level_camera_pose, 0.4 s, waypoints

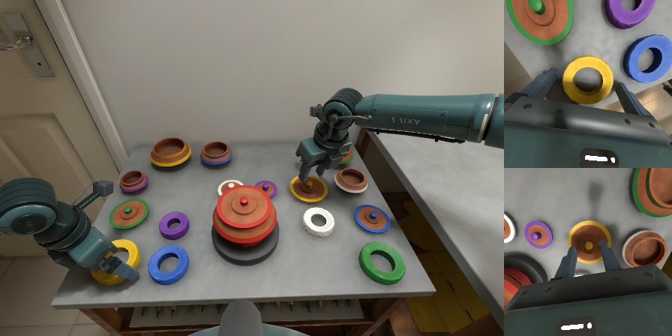R 152 430 458, -9 98 19, 91 0 42, 42. L -279 466 250, 12 98 17, 81 0 -58, 110. Base. Camera 492, 0 67 74, 100 0 0
R538607364491598519591500542042 L430616312512598517581500442110 B500500500

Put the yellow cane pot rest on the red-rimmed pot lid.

L430618312512598517581500442110
